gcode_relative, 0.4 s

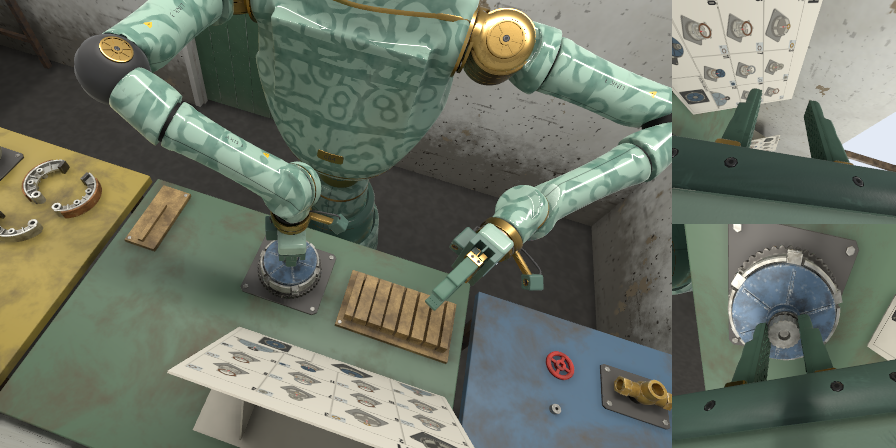R 379 -6 92, 0 0 -100, 92 39 0, 29. L 456 256 259, 84 -51 -17, 15 -8 99, 44. Base. Camera 742 126 807, -54 -8 -84, -29 95 10

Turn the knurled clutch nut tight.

T1 G91 G1 X-0.6 Y0.7 Z-0.1 A0.3 B0.2 C-51.2 S0.0
